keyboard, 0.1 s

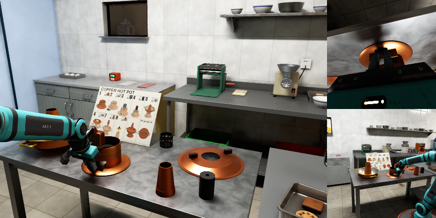R -303 555 976, 15 92 37, -92 0 40, 13. Camera 591, 0 29 96, 100 0 0

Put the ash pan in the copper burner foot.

> d1 w1 x13
